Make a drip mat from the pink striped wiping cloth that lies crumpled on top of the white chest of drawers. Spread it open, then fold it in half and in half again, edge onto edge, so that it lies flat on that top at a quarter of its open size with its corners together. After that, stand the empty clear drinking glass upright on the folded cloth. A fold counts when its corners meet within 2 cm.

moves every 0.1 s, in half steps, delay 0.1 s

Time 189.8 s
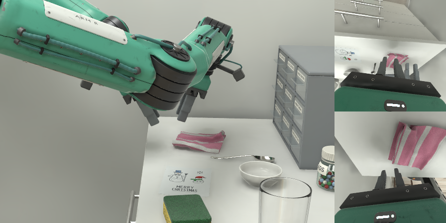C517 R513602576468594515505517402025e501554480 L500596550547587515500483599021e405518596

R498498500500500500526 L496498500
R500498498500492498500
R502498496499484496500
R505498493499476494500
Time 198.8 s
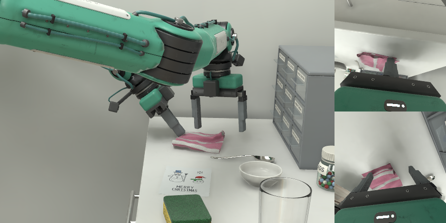C517 R537607568507600495586491449105e503545482 L516611571563578493508503600000e397536602

R503518508503500506500 L498502502472486500500
R500516502502500502500 L498500502472488500500
R498512500 L498500502474490501500
R498508500 L498502500482494500500
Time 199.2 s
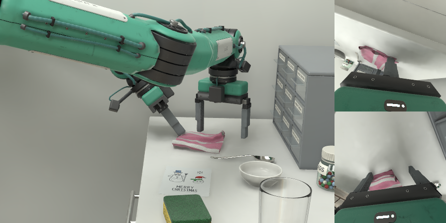C517 R538611571502600498586497449105e501546486 L516610572563576483498524597000e395540603

R498506500
hold
hold
hold
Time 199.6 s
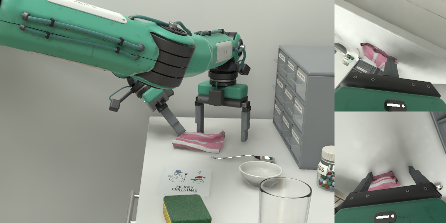C517 R538612571502600499586498449105e501547486 L516610572564574479496531595000e393543603

R496502500
R494502499
R490502497
R486502496
R486502496
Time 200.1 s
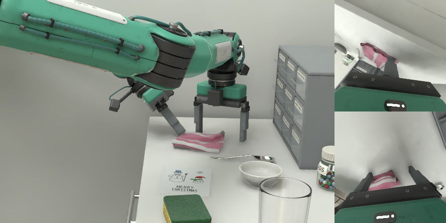C517 R537612571502600499586498449105e501547485 L516610572564574478496531595000e393543603

R486502496
R486502496
R488502497
R492502497
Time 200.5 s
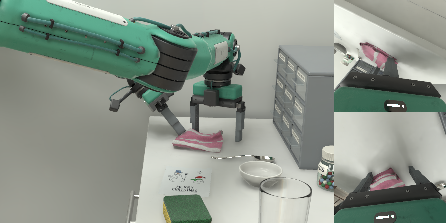C517 R535612570502600499586498449105e502548484 L516610572564574478496531595000e393543603

hold
hold
R502502498
R506500497
R506492497
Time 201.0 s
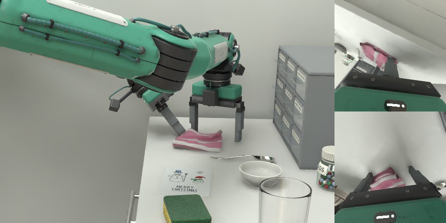C517 R535612570502600499586498449106e502548484 L516610572564574479496531595000e393543603

R506484497
R509470495499500496500
R509462489497500496500
R508466469497500496500
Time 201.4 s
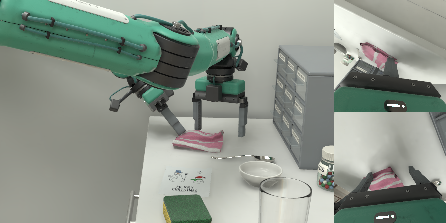C517 R537608569503600498586496449105e502546483 L516610572564574478496531595000e393543603

R506478454497500496500
R502490464
R500496488
hold
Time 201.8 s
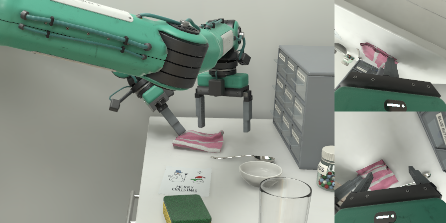C517 R538604562506600496586493449105e506545476 L516610572564574479496531595000e393543603

hold
R492500501502500500505 L496504500514498498500
R488504502502500502500 L496504498529498494500
R485506504 L496504498533498492500
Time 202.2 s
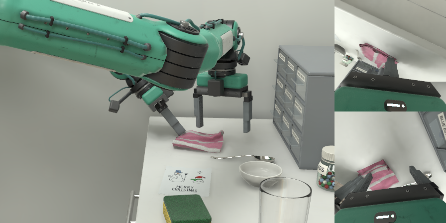C517 R538605563505600497586494449110e506545476 L516610572565574484496525597000e394541603

R481508506 L496504498533498494500
R481510506 L496502498533498494500
R485512504 L496502498533500494500
R490514503 L496502498525500495500
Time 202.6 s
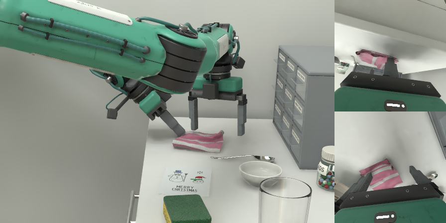C517 R535607564505600497586494449110e505547476 L516610572569572503495501600000e396537602

R492516501 L496502500514500498500
R496514501
R498508500
R498502500
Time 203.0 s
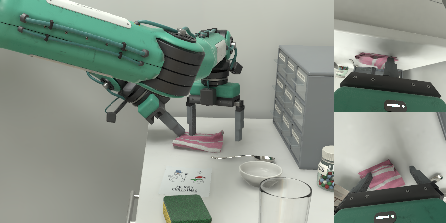C517 R534611564505600496586494449110e504548477 L516610571571570509495492600000e397537601

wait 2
R500500500
R502500498
R506496497499500496500
R513492494495500489500
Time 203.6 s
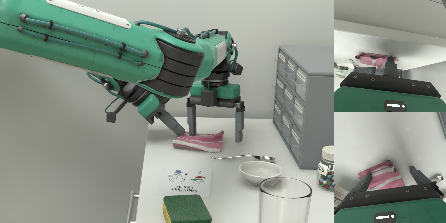C517 R534611564504600497586495449110e504548477 L516610571571570509495492600000e397537601

R519490492492500485500
R521490493490500483500e500482520
R523488495490500483500
R525488493490500483500
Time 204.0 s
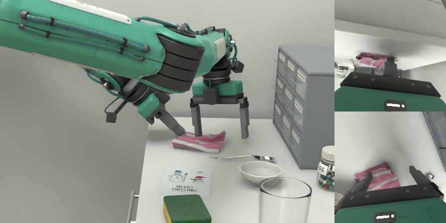C517 R538609563513599492585484450110e505546478 L516610571571570509495492600000e397537601

R523490493490500485500
R523488493490500485500
R523488493490500485500
R521490495492500485500
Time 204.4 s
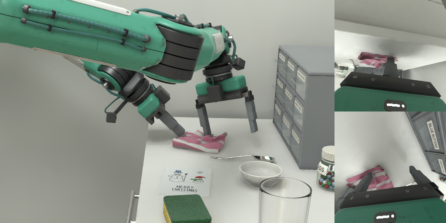C517 R543607562525596485583471452110e504543481 L516610571571570509495492600000e397537601

R519492496495500489500
R517496496
R517500494500500500500
R513502496503500504500
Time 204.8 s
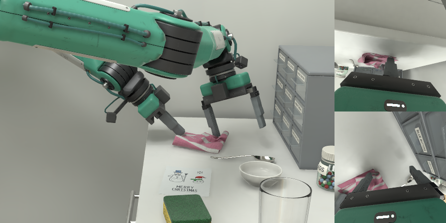C517 R548606561531593481580464453110e504542483 L516610571571570509495492600000e397537601

R508500497
hold
hold
hold
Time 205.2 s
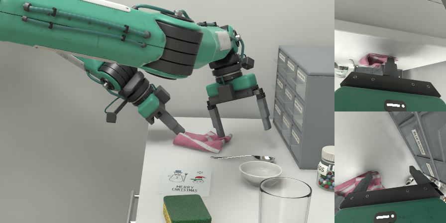C517 R550606560529594483581466452110e504542482 L516610571571570509495492600000e397537601

hold
R494496499
R490494501
R483494504500500500500
R479496505502500502500
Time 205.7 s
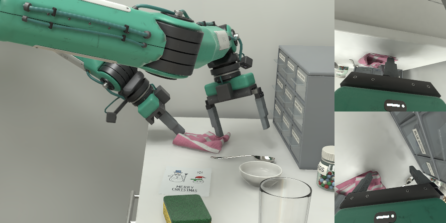C517 R549606561529594483581466452110e504542482 L516610571571570509495492600000e397537601

R477496505503500506500
R479496503505500509500
R484488502505500509500
R488478500507500511500
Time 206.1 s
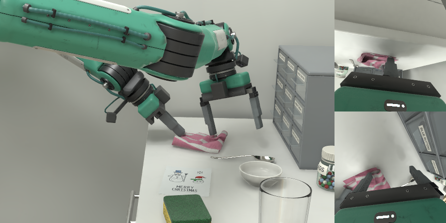C517 R545605562525596485583471451110e505542481 L516610571571570509495492600000e397537601

R494466499508500513500
R502462498508500515500
R502474498
hold
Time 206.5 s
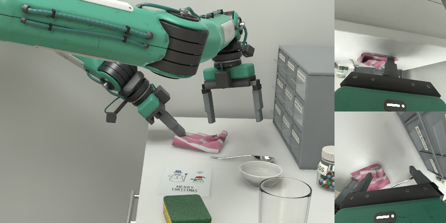C517 R545599561515598491585482450110e506541478 L516610571571570509495492600000e397537601

R496498500500500500500
hold
R498498500502502500465
R504502497504510502500
R511508489503516506500
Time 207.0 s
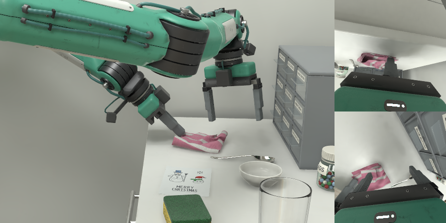C517 R545599561515599491585483450100e506540478 L516610571571570509495492600000e397537601

R520516484503512506500
R526520485503506504500
R517524490
R500526496502500502500
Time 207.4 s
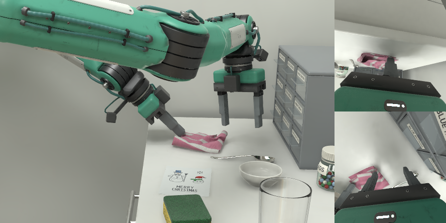C517 R549602559510599492581488442075e506542478 L516610571571570509495492600000e397537601

R488522500503500504500
R481516504
R475512507
R471510508
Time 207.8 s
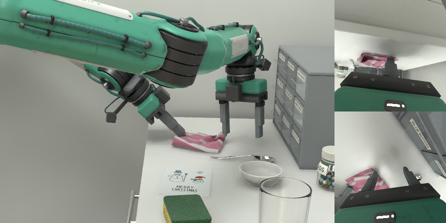C517 R549607559507600494581491442075e506544477 L516610571571570509495492600000e397537601

R471508508
R471506506
R471502506
R471500506
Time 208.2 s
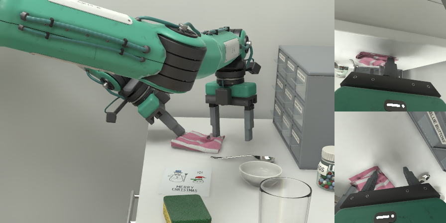C517 R543609560507600494581491442075e505547477 L516610571571570509495492600000e397537601

R471500508e497500506
R471500508e497498508
R475498507
R479498505
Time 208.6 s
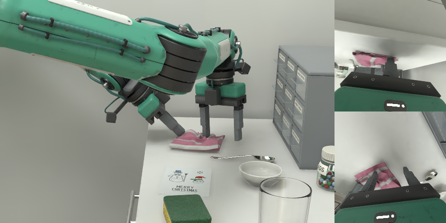C517 R537610562507600494581491442075e505547476 L516610571571570509495492600000e397537601

R487500504
hold
R498498500
hold
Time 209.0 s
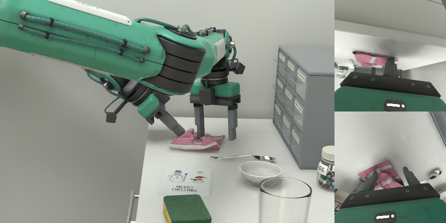C517 R535610563507600494581491442075e505547477 L516610571571570509495492600000e397537601

R498496500
R498488500
R500482498
R511478495
R521478495
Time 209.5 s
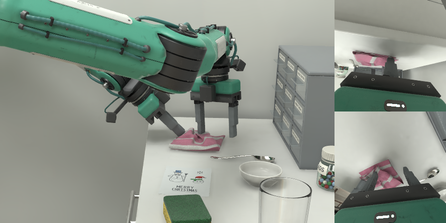C517 R535608563507600494581491442075e505546476 L516610571571570509495492600000e397537601

R521482495
R515490496
hold
hold
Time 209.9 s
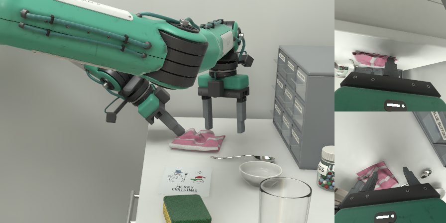C517 R539605562507600494581491442075e506545476 L516610571571570509495492600000e397537601

hold
R502504502500496500500
R508512503500494500500
R508518503500492500500
R508520503500494500500
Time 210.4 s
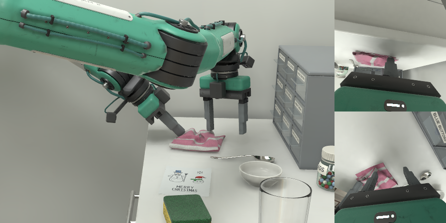C517 R540606562507600495582491444075e505545477 L516610571571570509495492600000e397537601

R504518502500496500500
R500512500 L498502500
R498506498 L496496501494500501500
R498502498 L494488501488500500500
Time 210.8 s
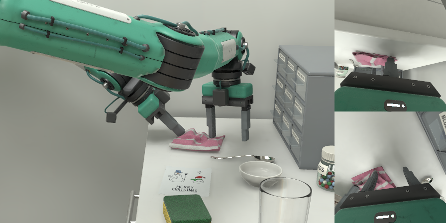C517 R542611563507600495584491447075e504546479 L516610571571570509495492600000e397537601

L494484501488500500500
L496486501492500499500
L498492502496500500500
hold
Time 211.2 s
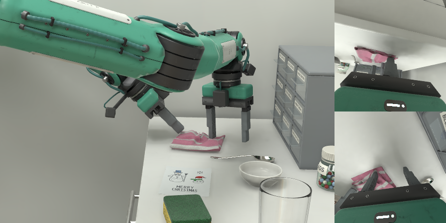C517 R542611563507600495584492447075e504546479 L515608572571571504495500600000e396536603

R498500500
hold
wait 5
L500494498
L502492496
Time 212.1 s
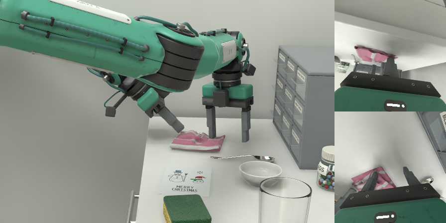C517 R542611563507600495584492447075e504546479 L515608572570571503495500600000e396536603

L509494495
L512498498
L510504501502500500500
L503510504506500501500
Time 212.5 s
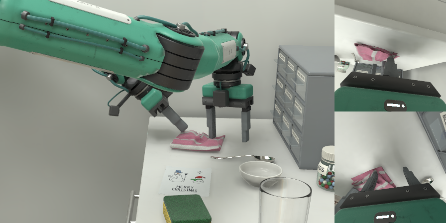C517 R542611563507600495584492447075e504546479 L518607571570571503495500600000e397535602

L499512506
L497512506504500499500
L498508504
L496506500
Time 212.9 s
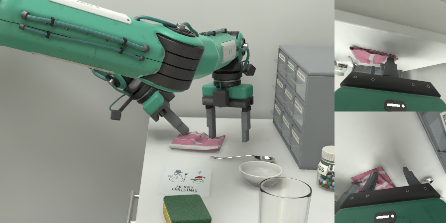C517 R542611563507600495584492447075e504546479 L518610572571571506495497600000e398537600

hold
hold
R500500498
R504500497
R508500497
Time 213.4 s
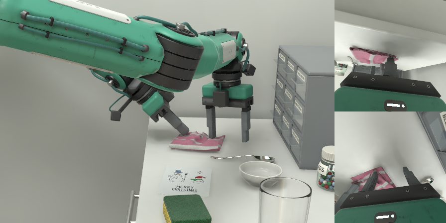C517 R542611563507600495584492447075e504546479 L518610572571570506495496600000e398537600

R510498497
R513498496
R513498496
R513498496
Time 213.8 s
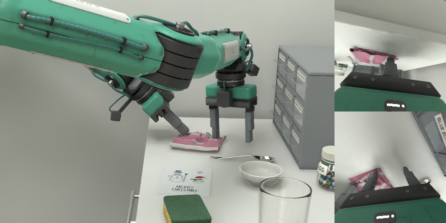C517 R544611562507600495584492447075e504546479 L518610572571570506495496600000e398537600

R510498497
R508498497
R506500499
hold
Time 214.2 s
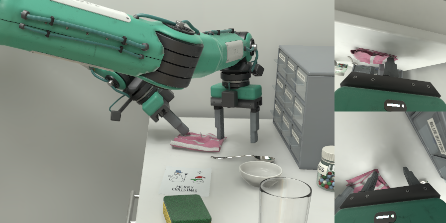C517 R547611561507600495584492447075e504546480 L518610572571570506495496600000e398537600

R498498500
hold
hold
R498494500
R496488500
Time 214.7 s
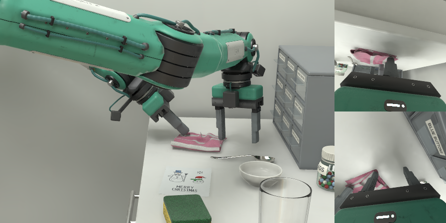C517 R547611561507600495584491447075e504546480 L518610572571570506495496600000e398537600

R486484498
R478486497
R476494497
R478502497
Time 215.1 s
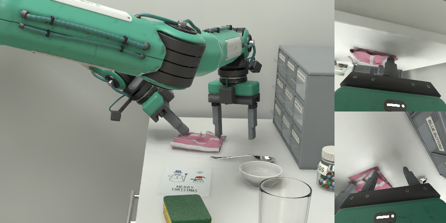C517 R545609561507600495584491446075e505545478 L518610572571570506495496600000e398537601

R484508498
R494512499
R502510498
R508504497
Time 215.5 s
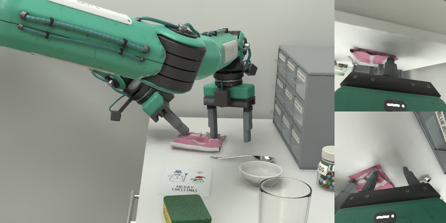C517 R543611561507600495584491446075e505547477 L518610572571570506495496600000e398537601

R511500495
R511500493
R513498494
R513498496
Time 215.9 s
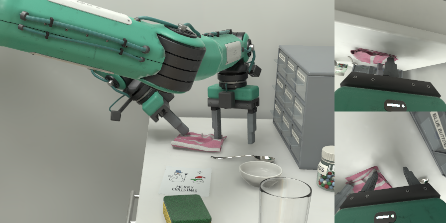C517 R545611560507600495584492447075e505547477 L518610572571570506495496600000e398537600

R508500497
R504500499
hold
hold
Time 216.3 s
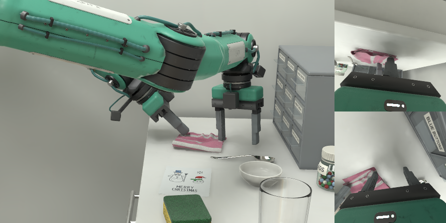C517 R547611559507600495584492447075e505546477 L518610572571570506495496600000e398537600

R498498500
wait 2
R498490500
R496482498
R491472495
R483468490
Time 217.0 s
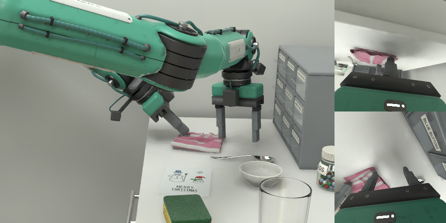C517 R547609559507600495584491446075e505546477 L518610572571570506495496600000e398537600

R465472477
R446484467e516498450
R436490460e515502443
R436490462
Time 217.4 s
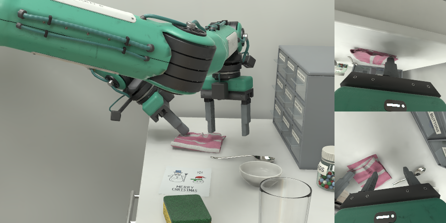C517 R539604553508600495584491447075e508545468 L518610572571570506495496600000e398537601

R449492469
R466496480
R483498490
hold
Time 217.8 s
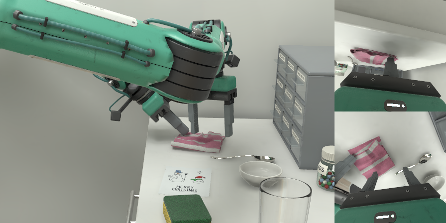C517 R530603548508600495584491446075e510546459 L518610572571570506495496600000e398537601

hold
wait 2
R501498504 L496502500
R507498507 L496500500
R513498512 L494494497
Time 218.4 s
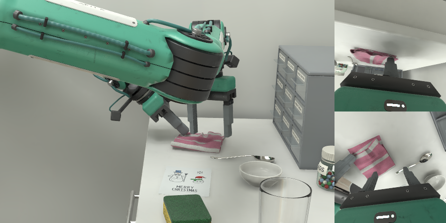C517 R530603548507600495584491446075e510546459 L518610572571570506495496600000e398537601

R518496516 L491486493
R524496521 L486480484
R528496522 L481476475
R520498519 L483480478
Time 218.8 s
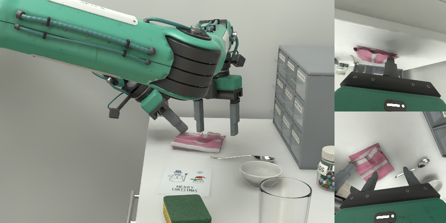C517 R535603551507600495584491446075e510545463 L517608571571571506495497600000e398536602

R513498512 L490486485
R505498507 L493492491
hold
hold
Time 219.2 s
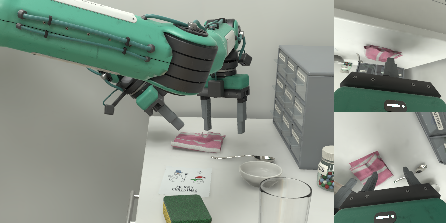C517 R538603554507600495584491447075e509544467 L515605567570571506495496600000e397534602

hold
R494496503 L496496487498500500500
R491496507 L491494473
R488498513 L490492454496500500500
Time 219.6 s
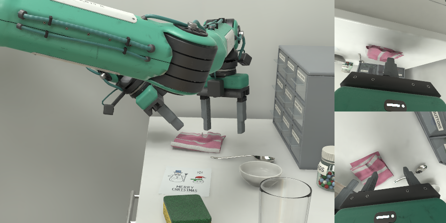C517 R538603555507600495584491447075e509544467 L514604565570571505495497600000e397534602

R484498516 L487494446496500500500
R479500520 L488502450496500500500
R477504519 L490510465
R474510517 L493520475
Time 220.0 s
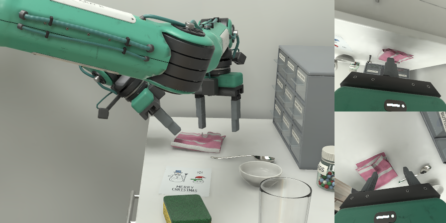C517 R535603558507600495584491447075e508545470 L512604555571571504495500600000e398536601

R474512517 L494526485
R478512511 L495522493
R485512506 L496514498
R492510503 L496510498
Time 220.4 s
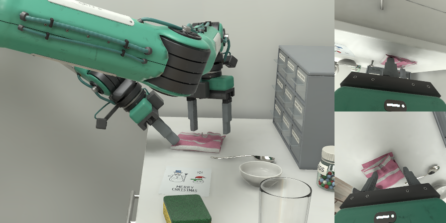C517 R530606561507600495584491447075e506547473 L512609552571571504495500600000e399540599

R496506501
L498506500
L498506500
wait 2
R498502502500500498500
